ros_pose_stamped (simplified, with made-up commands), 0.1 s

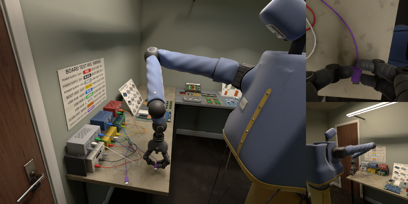R 522 -91 50, 1 1 -100, -100 8 -1, 9, tips 0 -18 159, 15 10 160, -15 17 160. Base. Camera 531 623 739, 4 -92 -38, -100 -6 5
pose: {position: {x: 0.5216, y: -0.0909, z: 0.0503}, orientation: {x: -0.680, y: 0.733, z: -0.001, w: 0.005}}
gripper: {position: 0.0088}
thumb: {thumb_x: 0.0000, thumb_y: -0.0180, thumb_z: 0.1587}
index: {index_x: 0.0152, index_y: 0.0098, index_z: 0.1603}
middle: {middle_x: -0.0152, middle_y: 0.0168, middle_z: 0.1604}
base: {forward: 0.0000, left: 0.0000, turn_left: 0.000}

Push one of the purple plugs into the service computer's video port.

pose: {position: {x: 0.4997, y: -0.1425, z: 0.0541}, orientation: {x: -0.620, y: 0.784, z: 0.002, w: 0.001}}
gripper: {position: 0.0000}
thumb: {thumb_x: 0.0000, thumb_y: -0.0041, thumb_z: 0.1507}
index: {index_x: 0.0152, index_y: -0.0022, index_z: 0.1533}
middle: {middle_x: -0.0152, middle_y: 0.0058, middle_z: 0.1554}
